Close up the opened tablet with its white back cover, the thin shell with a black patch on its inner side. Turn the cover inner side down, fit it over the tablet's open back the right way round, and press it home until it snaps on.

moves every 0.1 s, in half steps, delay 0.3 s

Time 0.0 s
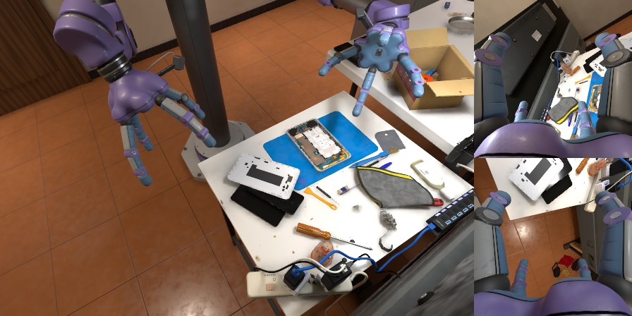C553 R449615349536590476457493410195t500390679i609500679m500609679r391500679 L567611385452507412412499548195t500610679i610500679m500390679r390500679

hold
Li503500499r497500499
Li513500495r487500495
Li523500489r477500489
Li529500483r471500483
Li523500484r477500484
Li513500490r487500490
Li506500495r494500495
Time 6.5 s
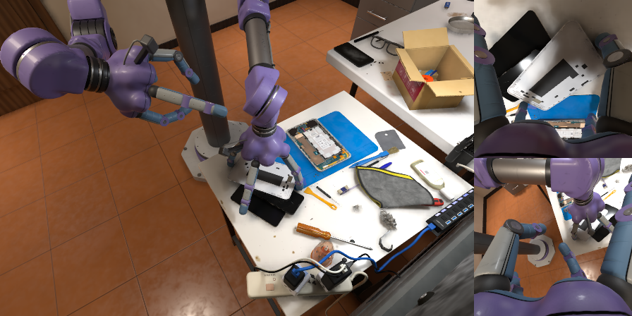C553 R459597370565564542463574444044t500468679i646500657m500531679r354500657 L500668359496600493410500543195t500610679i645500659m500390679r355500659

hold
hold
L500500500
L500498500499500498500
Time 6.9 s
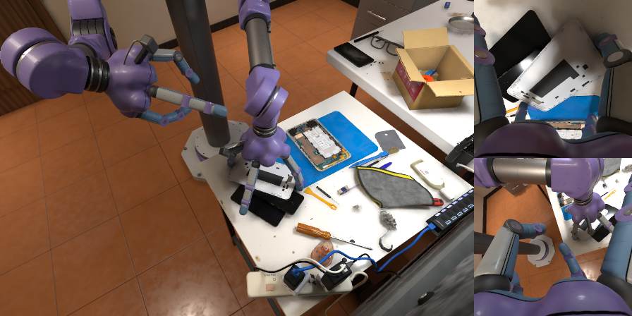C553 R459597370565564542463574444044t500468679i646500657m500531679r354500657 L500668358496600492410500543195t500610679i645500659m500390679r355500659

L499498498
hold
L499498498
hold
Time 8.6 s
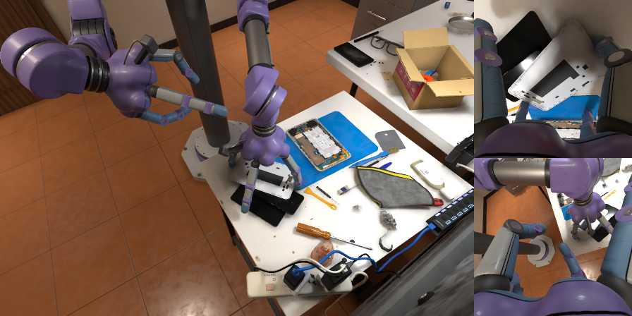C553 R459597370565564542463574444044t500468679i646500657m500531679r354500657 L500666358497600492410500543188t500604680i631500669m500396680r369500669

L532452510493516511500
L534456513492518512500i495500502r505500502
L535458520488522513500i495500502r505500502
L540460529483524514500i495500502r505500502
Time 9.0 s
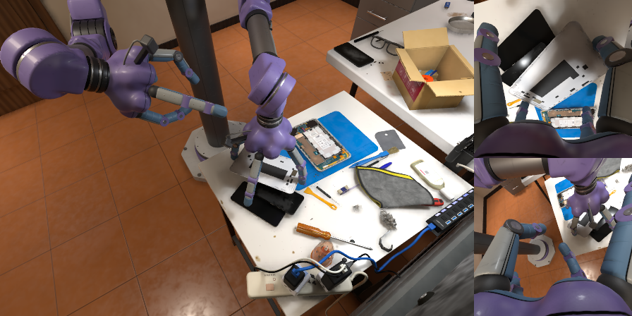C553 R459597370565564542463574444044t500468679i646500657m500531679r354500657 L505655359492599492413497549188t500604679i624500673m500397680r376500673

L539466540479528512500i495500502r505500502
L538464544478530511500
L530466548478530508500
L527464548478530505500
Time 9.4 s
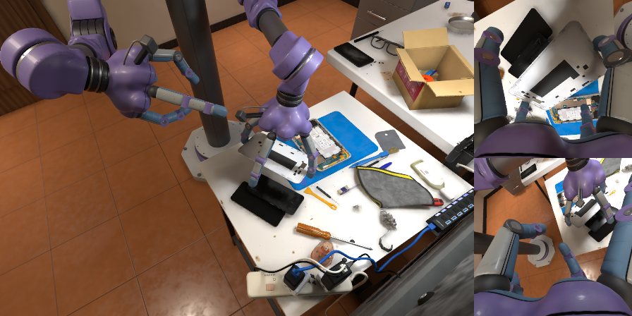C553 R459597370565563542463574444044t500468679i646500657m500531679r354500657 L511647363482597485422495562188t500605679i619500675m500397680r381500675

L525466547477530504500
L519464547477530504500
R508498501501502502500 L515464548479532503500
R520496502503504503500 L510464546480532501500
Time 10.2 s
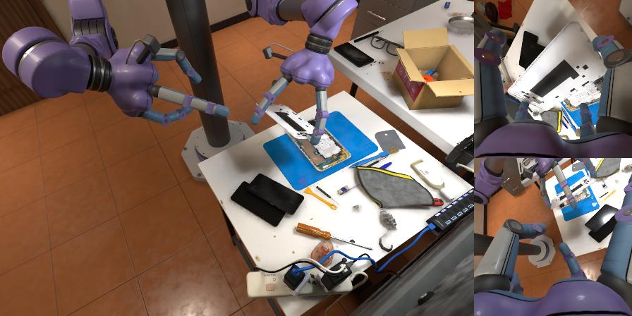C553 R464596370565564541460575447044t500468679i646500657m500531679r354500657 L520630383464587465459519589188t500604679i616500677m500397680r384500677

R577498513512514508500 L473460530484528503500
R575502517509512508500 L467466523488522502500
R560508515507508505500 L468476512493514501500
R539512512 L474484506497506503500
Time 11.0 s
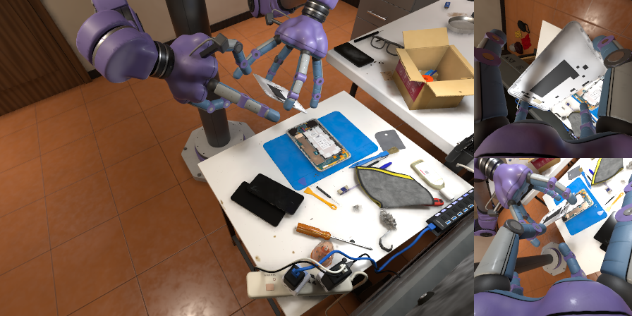C553 R489596374565564541448577463044t500468679i646500657m500531679r354500658 L511617393453580462484535592188t500604679i616500677m500397680r384500677

hold
hold
R511510507501500502500t500504500m500497501
R523522515t500506500m500496501
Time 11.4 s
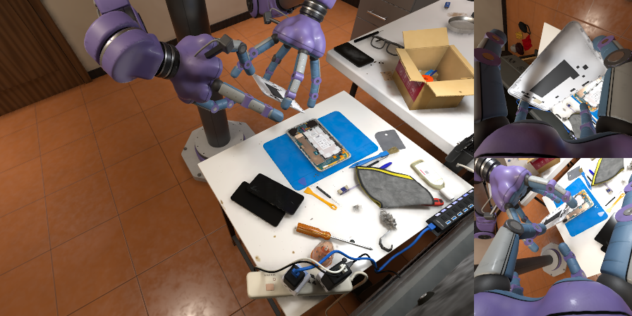C553 R490597375565564541448577463044t500468679i646500657m500531679r354500657 L511617393453579462484535592188t500604679i616500677m500397680r384500677

R536534524500500503500t500506500m500495500
R543542529500500503500t500506499m500494499
R540538526t500506500m500494500
R530530519t500505500m500495500
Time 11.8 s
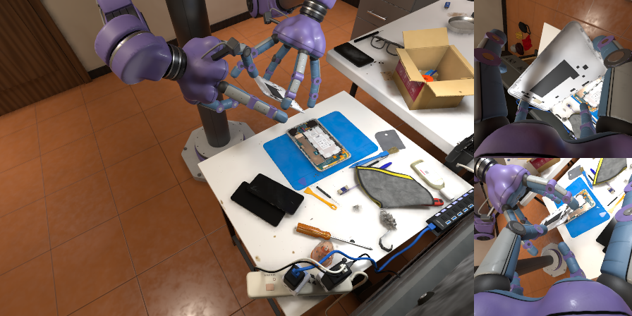C553 R495602378564565541447576463034t500474679i646500657m500527679r354500657 L511617393453580462484535592188t500604679i616500677m500397680r384500677

R519520513t500505500m500495500
R512514508t500505500m500494500
R507508505t500505500m500494500
R503504503t500505500m500494500
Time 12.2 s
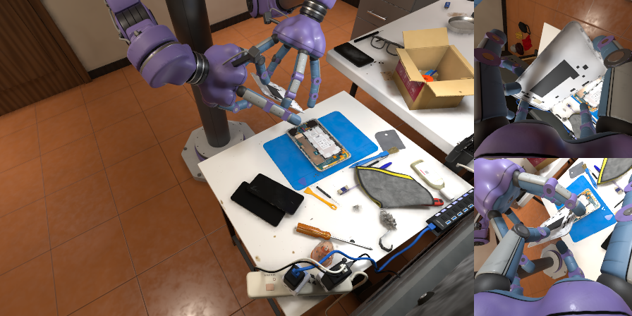C553 R501608382564565541447576463022t500480679i646500658m500522679r354500658 L511617393453579462484535592188t500604679i616500677m500397680r384500677

R503502503t500505500m500493499
Rt500505500m500494499
Rt500505500m500494500
Rt500506500m500495500
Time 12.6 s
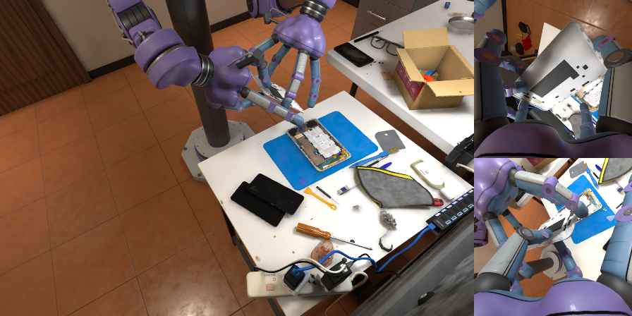C553 R502609383564565541446576463009t500486679i646500658m500515679r354500658 L511617393453579462484535592188t500604679i616500677m500397680r384500677

Rm500494500
Rt500505497i499500501m500493496r501500501
Rt500509493i495500504m500485490r505500504
Rt500515490i493500506m500478484r507500506
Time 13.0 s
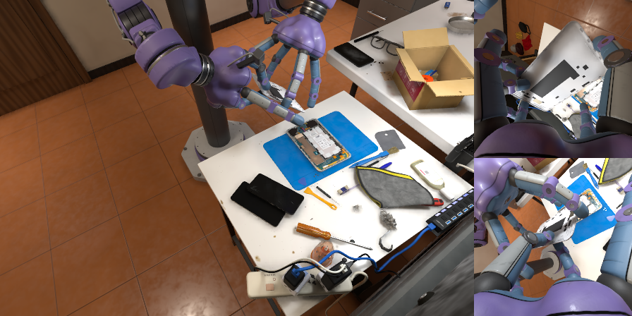C553 R502609383564565541447576463000t500492680i646500658m500510680r354500658 L511617393453579462484535592188t500604679i616500677m500397680r384500677

Rt500515490i492500506r508500506
Ri492500506r508500506
Ri492500506r508500506
Ri492500505r508500505
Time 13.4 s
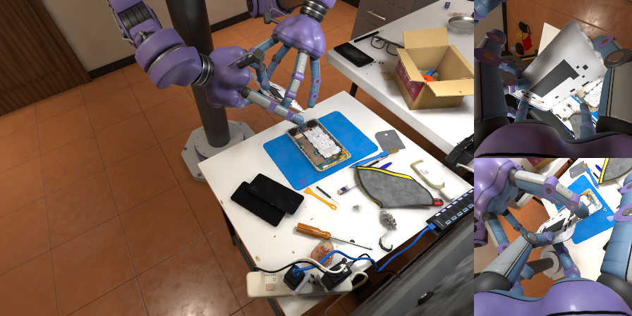C553 R502609383564565541447576463000t500493678i640500663m500508678r360500663 L511617393453579462484535592188t500604680i616500677m500396680r384500677

Ri492500505r508500505
Ri492500505r508500505 Lt500491502m500512503
Ri492500505r508500505 Lt500497501m500505501
Ri491500505r509500505 Lt500501500m500499500
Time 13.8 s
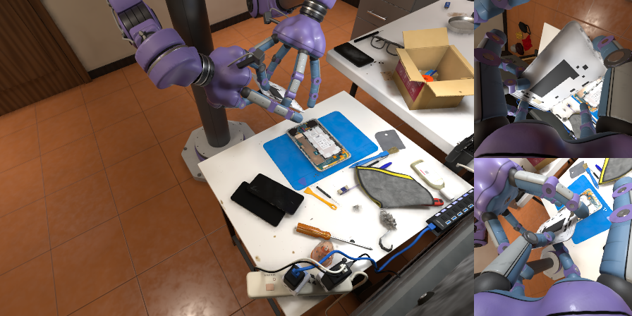C553 R502609383564565541447576463000t500493678i629500670m500508678r371500670 L511617393453579462484535592188t500604680i616500677m500396680r384500677

Lt500502500m500498500
hold
Ri496500501r504500501
hold
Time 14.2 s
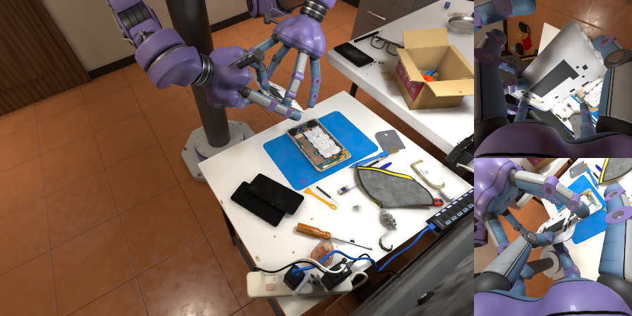C553 R502609383564565541447576463000t500493678i620500675m500508678r380500675 L511617393453579462484535592192t500606679i616500677m501394679r384500677

hold
L501498502
L511486507
L523470515
L542448525496504501500t500501500i505500497m500499500r495500497
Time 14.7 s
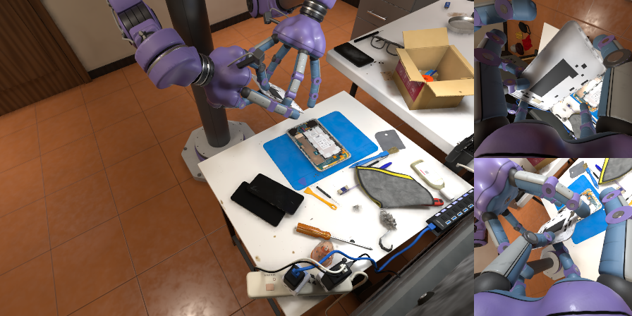C553 R502609383564565541446576463000t500493678i616500676m500508678r384500676 L511617393453579462484535592193t500606679i616500677m501393679r384500677

L558434535493510501500t500502500i516500492m500498500r483500491
L572434536487518500500t500503500i517500490m499498500r479500488
L576444530483526501500i520500487m499498500r484500490
R502500499488486492500 L571464521481530503500i515500489r487500490
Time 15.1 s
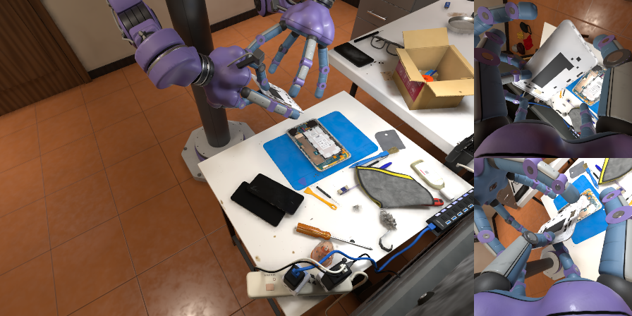C553 R502609383564565541447576463000t500493678i616500676m500508678r384500676 L519608398452578461487537592195t500607679i622500674m501392679r378500674

R502500499472470482500 L561480513480530501500r490500492
R500500500454454471500 L549498505479530503500i506500495
R500500500445444463500 L540508500480528501500r496500497
R500500500439438460500 L531512497483524501500
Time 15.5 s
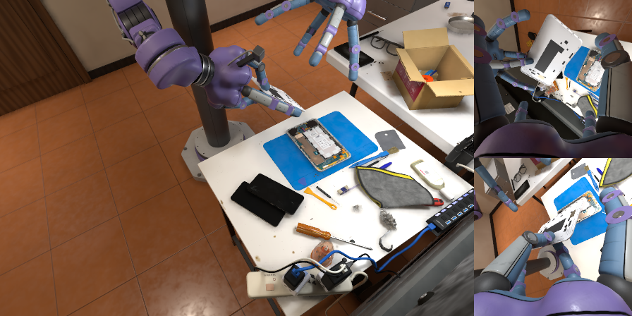C553 R502609382564565541460574446000t500493678i616500676m500508678r384500676 L534599403442572462507551586195t500609680i643500660m500390679r357500660

R500500500439436460500 L521512497487518500500
R501500502439436460500 L514512498490512501500
R500500500439438460500 L509510498493508501500
R499500498439438460500 L506508498496506501500
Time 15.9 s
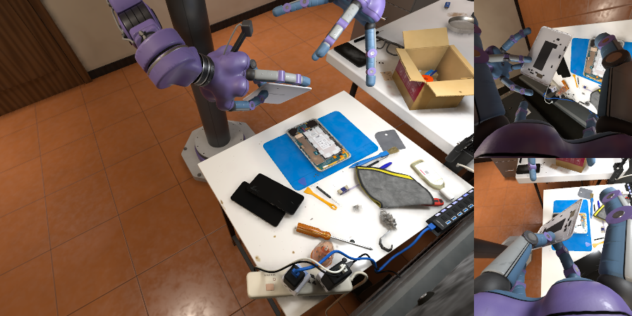C553 R502609383564565541504550414000t500493678i616500676m500508678r384500676 L540601402436568464519560578195t500609680i645500658m500390679r354500658

R500500500438436461500 L503504497
R500500500437436459500
R500498500438436458500
R500500500439438460500
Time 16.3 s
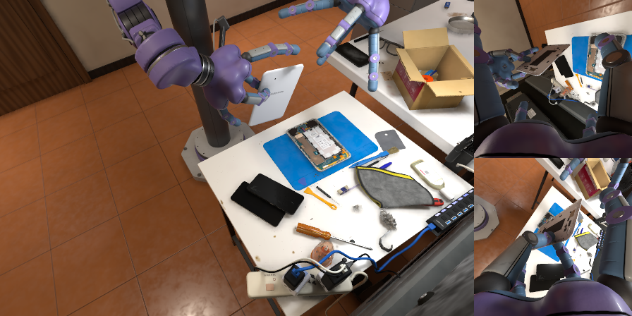C553 R502609382564565541553501415000t500493678i616500676m500508678r384500676 L541602402433566465522563574195t500609680i645500658m500390679r354500658

R500500500439438460500
R500500500439436460500
R500500500438436461500 L500500500
R500500500441440461500
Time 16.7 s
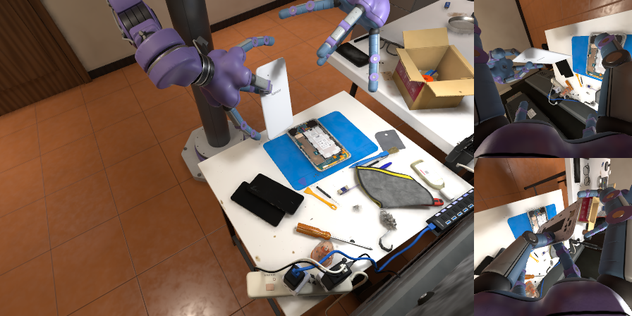C553 R502609383564565541576451458000t500493678i616500676m500508678r384500676 L541602402433566465522563575195t500609680i645500658m500390679r354500658

R500500500445444463500
R500500500458458472500
R500500500473474484500
R500498500487486490500
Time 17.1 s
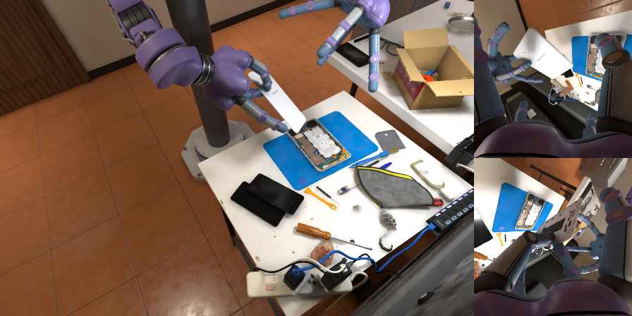C553 R502609383564565541564425519000t500493678i616500676m500508678r384500676 L541602402433566465522563575195t500609680i645500658m500390679r354500658

R500500500495494497500
R500500500
R500500500500500500500
hold
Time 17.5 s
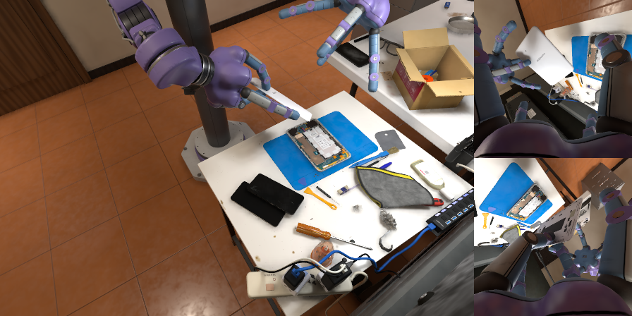C553 R502609382564565541554424537000t500493678i616500676m500508678r384500676 L541602402433566465522563575195t500609680i645500658m500390679r354500658

R500500500
L496502498500502500500t500493500m500507500
L477508485502502499500t500489500m500512500
L454516471503502497500t500490499m500511499
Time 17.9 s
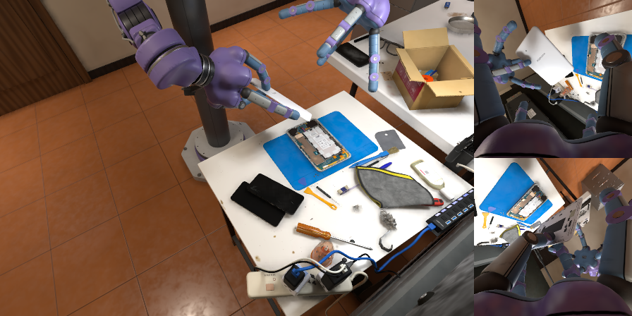C553 R502609383564565541554424537000t500493678i616500676m500508678r384500676 L541602402433566465522563575195t500609680i645500658m500390679r354500658

L430528457503500497500t500492499m500510499
L419540454505500496500t500494499m500511499
L423546458t500495500m500512500
L436544465t500494500m500513500
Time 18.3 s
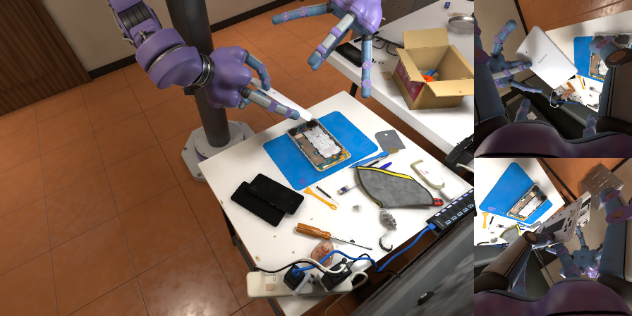C553 R502609383564565541554424537000t500493678i616500676m500508678r384500676 L532606396434567466524561575173t500597679i645500658m500404679r354500658

L452540475502500499500t500493500m500506500
L463534481t500492500m500506500
L476524487t500492500
L484516490t500498500m500502500
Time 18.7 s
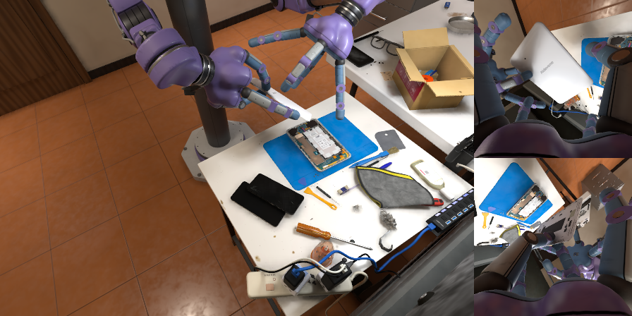C553 R502609383564565541554424537000t500493678i616500676m500508678r384500676 L518616389435569468525559576150t500587679i645500658m500418679r354500658

L490510495i499500501m500508500r502500502
Lt500498500i501500500m500501500r500500499
Lt500495500
hold
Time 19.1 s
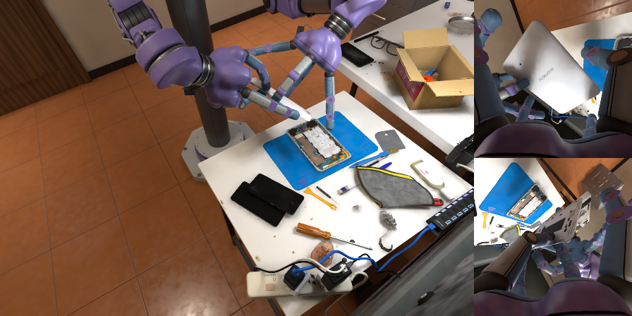C553 R502609383564565541554424537000t500493678i616500676m500508678r384500676 L514619387435569468525559576140t500584679i645500658m500424679r355500658

Lr497500497
Lr497500497
Lr497500497
hold
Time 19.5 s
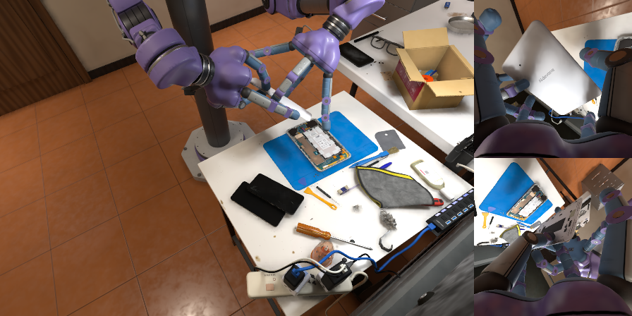C553 R502609383564565541554424537000t500493678i616500676m500508678r384500676 L514619387435569468525559576137t500579679i645500659m500422679r360500663

Lt500488500m500507500r497500497
hold
Lt500489500m500507500
Lt500494500m500506500
Lt500491499m500506500
Lt500489499m500506500
Lt500488499m501507500
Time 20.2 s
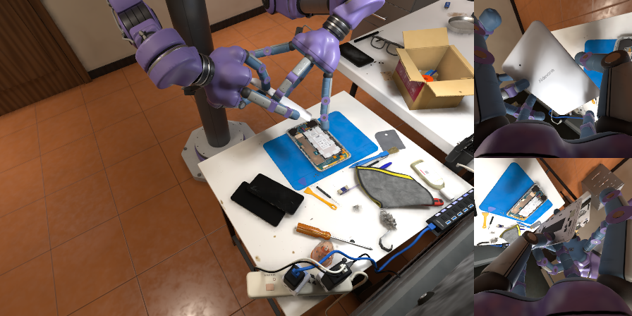C553 R502609383564565541554424537000t500493678i616500676m500508678r384500676 L514619387435569468525559576119t500568679i645500659m500429679r362500664

Lt500488498
L499500498
Lt500490498
Lt500491498m499507499
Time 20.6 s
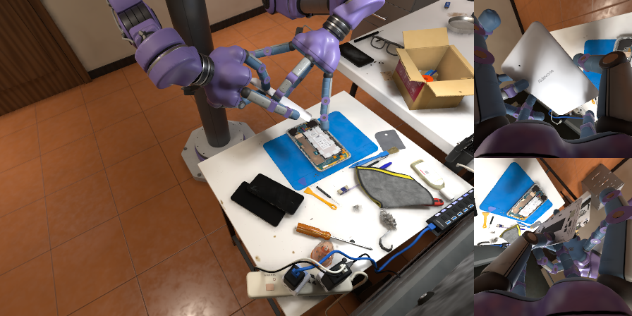C553 R502609382564565541554424537000t500493678i616500676m500508678r384500676 L514619387435569468525559576117t500565679i645500659m500428679r362500664

hold
hold
Rt500510494m501485490
Rt500503499m500495498
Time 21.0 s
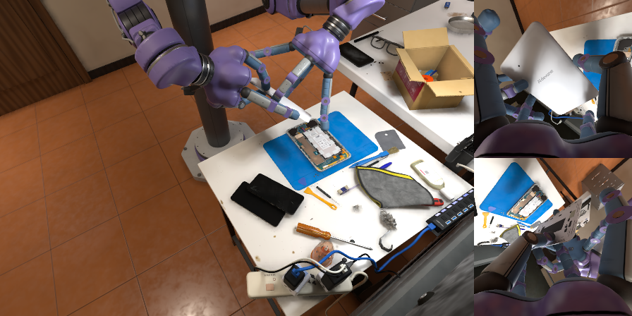C553 R502609382564565541554424537000t500493678i616500676m500508678r384500676 L514619387435569468525559576117t500564679i645500659m500427679r362500664

Rt500499500m500501500
Rt500497500m500503500
Rt500495499i502500499m500505499r498500499
Rt500480499i514500493m500519499r486500493
Rt500470500i517500491m500529500r483500491
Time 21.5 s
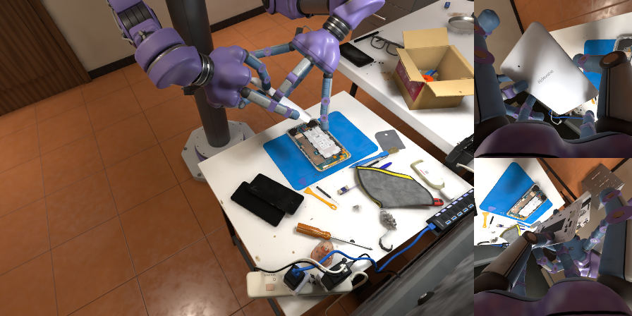C553 R502609382564565541554424537000t500491678i616500676m500510679r384500676 L514619387435569468525559576117t500564679i645500659m500427679r362500664

Ri521500488r480500488
Rt500487501i517500488r483500488
Rt500497501i512500491m500506501r488500491
Ri507500494r493500494
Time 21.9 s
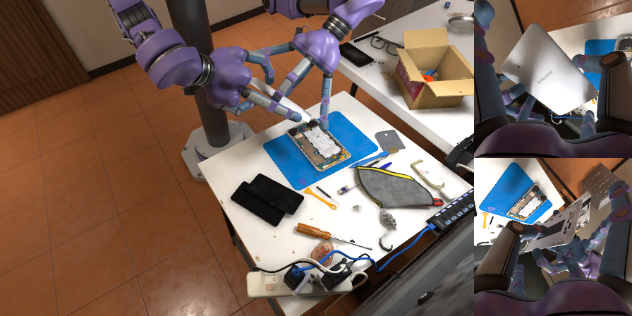C553 R502609383564565541554424537055t500462678i636500666m500536678r365500666 L514619387435569468525559576117t500563678i645500659m500426678r362500664

R499498498r496500497
R497496497
R488488492i502500498
R476476484i503500497 L501502502502498499500
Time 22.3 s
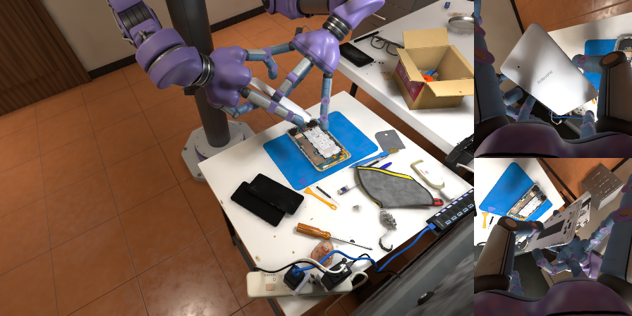C553 R502609383564565541554424537060t500460679i644500659m500540679r355500658 L514619387435569468525559576117t500563678i645500659m500426678r362500664

R460460474 L503510503510488499500
R453452469 L504522505520474502500
R458458472i504500496 L508534509528460502500
R469468479 L512540514535450501500
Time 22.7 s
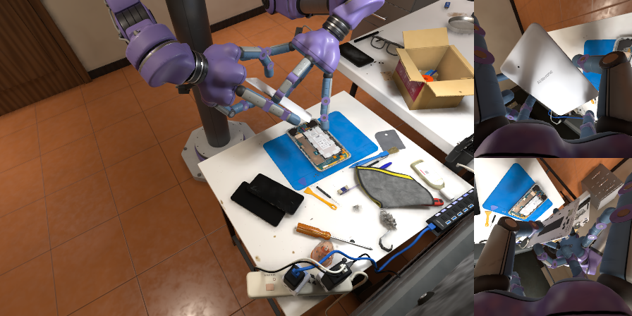C553 R497604379564565541554424537060t500460679i643500660m500540679r354500658 L515620387436570468523557579117t500563678i645500659m500426678r362500664

R478480487 L513540515537446503500
R488486492 L513538515534444503500
R495494497i503500497 L514536517533442501500
R499498498 L516534518531442503500
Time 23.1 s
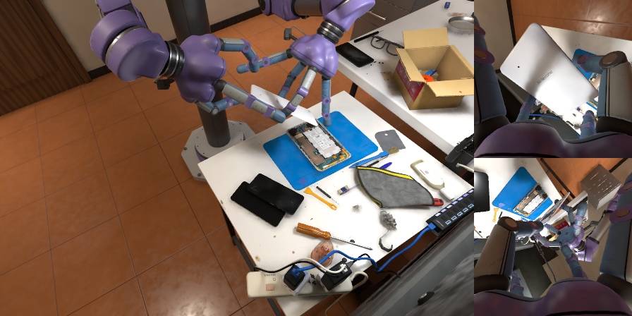C553 R489596375564565541554424537060t500460679i643500660m500540679r354500658 L518629390448578465487533593117t500563678i645500659m500426678r362500664

Ri504500496 L518534519528442502500
L520532520527440504500
L519528523524438503500
L522526523521438503500
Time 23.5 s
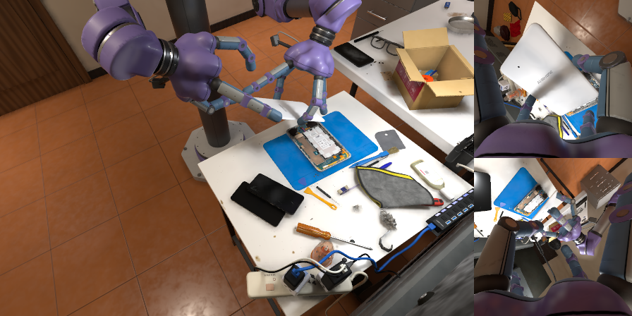C553 R489596374564565541554424537060t500460679i643500661m500540679r354500658 L522637394462585464448512584117t500563678i645500659m500426678r362500664

L524524525520438502500
L524522525517438501500
L525520526514436501500
L526518528513436502500
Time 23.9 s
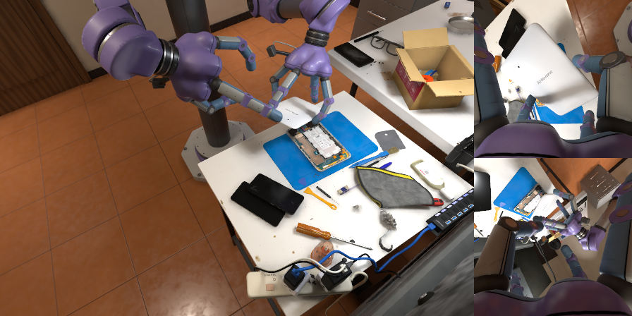C553 R489596374564565541554424537060t500460679i643500661m500540679r354500658 L526642398475590463418501558117t500563678i645500659m500426678r362500664

L527514529510436502500
L529512531508436501500
L527512532506436500500
L526508530503438500500
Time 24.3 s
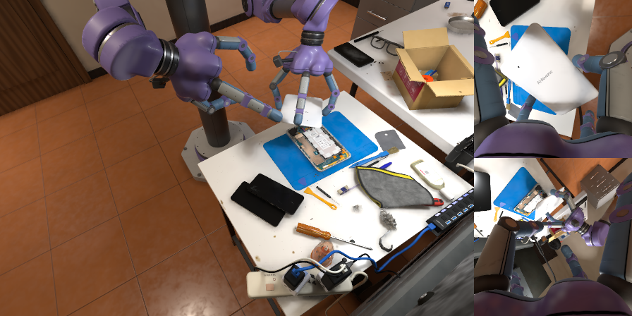C553 R489596374564565541554424537060t500460679i643500661m500540679r354500658 L533646404490593464401495514117t500563678i645500659m500426678r362500664

L523506527500448500500
L518502521500460500500
L512502514502474499500
L506500508500484500500
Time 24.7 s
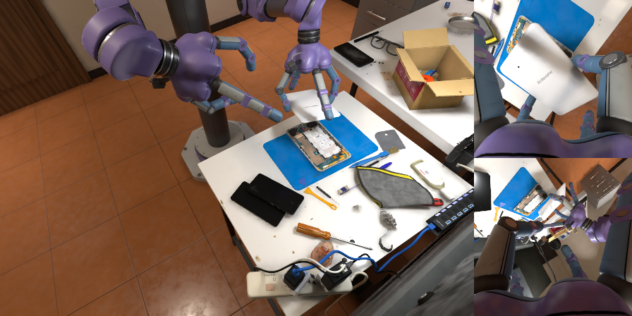C553 R489596374564565541554424537060t500460679i643500661m500540679r354500658 L539647410505593465405494470117t500563678i645500659m500426678r362500664

hold
L503500503500498500500
hold
hold
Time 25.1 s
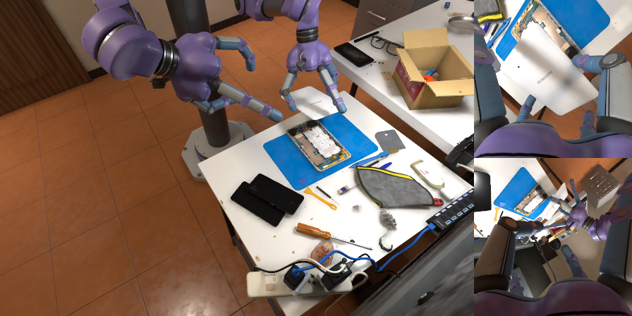C553 R489596374564565541554424537060t500460679i643500661m500540679r354500658 L541648412510594466410494457117t500563678i645500659m500426678r362500664

hold
L500508482507500499500
L502516462514500501500
L505526438522500505500
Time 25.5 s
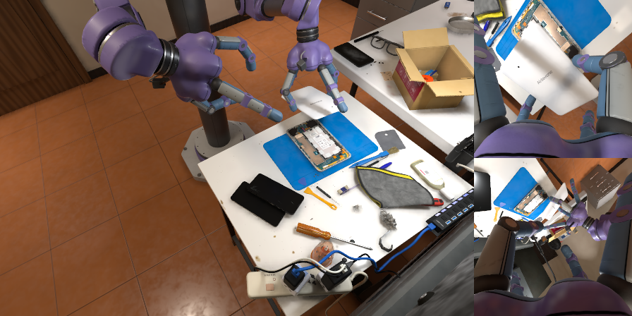C553 R489596374564565541554424537060t500460679i643500661m500540679r354500658 L541648412510594466410494457117t500563678i645500659m500426678r362500664

L506534427525500505500
L508540420522500505500
L506544424520500504500
L508542438513500502500
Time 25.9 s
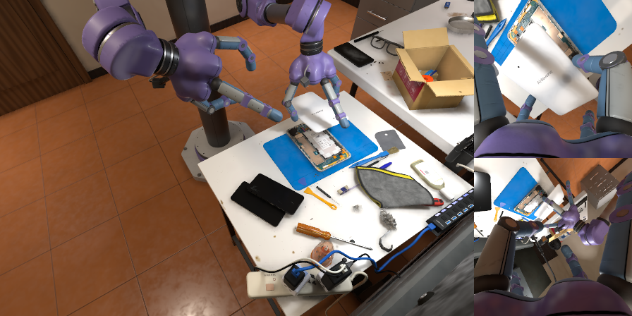C553 R489596374564565541554424537060t500460679i643500661m500540679r354500658 L542653401508598480410498456117t500563678i645500659m500426678r362500664

L506538455507500502500
L504532473503500500500
L503528482
L501522489
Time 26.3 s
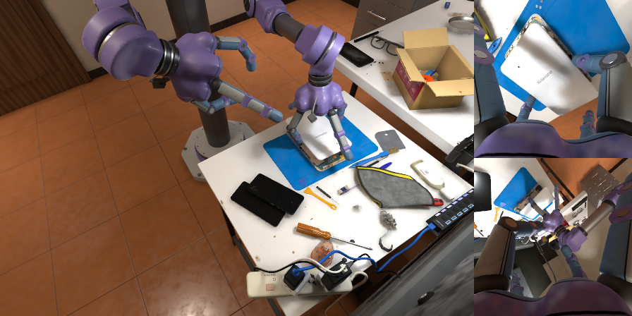C553 R489596374564565541554424537060t500460679i643500661m500540679r354500658 L543662388505600492410501456117t500563678i645500659m500426678r362500664

L502516496
L502508499
L500504500
hold
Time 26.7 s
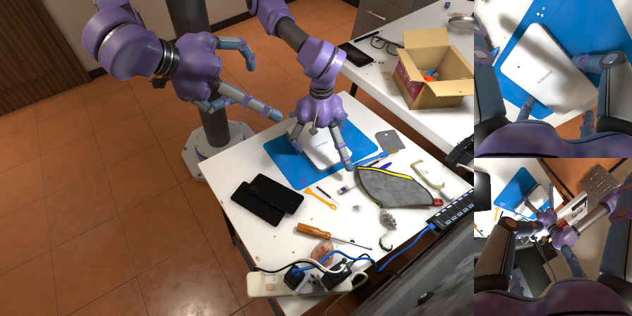C553 R489596374564565541554424537060t500460679i643500661m500540679r354500658 L543667386505600492410501456117t500563678i645500659m500426678r362500664

hold
hold
Lt500512501m500493500r499500500
hold
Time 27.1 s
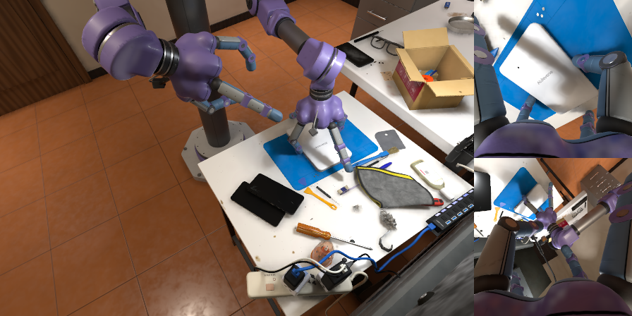C553 R489596374564565541554424537060t500460679i643500661m500540679r354500658 L543668386505599491410501456117t500563678i645500659m499426678r362500664

L500502500t500513501m500493500
Lt500511500m500493500
Lt500509499
Lt500505498m500497500
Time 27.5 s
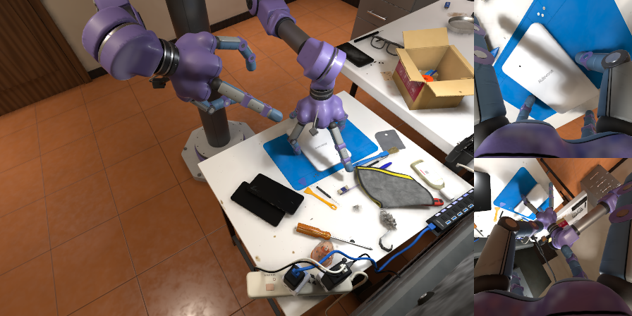C553 R489596374564565541554424537060t500460679i643500661m500540679r354500658 L543668386505599491410501456133t500573679i645500659m499420679r362500664

Lt500498498
Lt500492499
Lt500493501
hold
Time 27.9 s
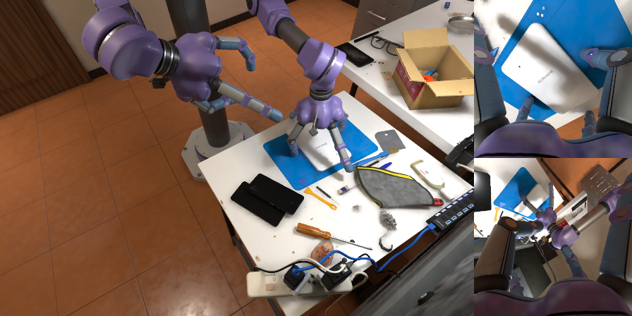C553 R489596374564565541554424537060t500460679i643500661m500540679r354500658 L543668386505599492410501456144t500579677i645500659m499416679r362500664

Lt500495501
Lt500492501
L501500502t500491500
L501494502
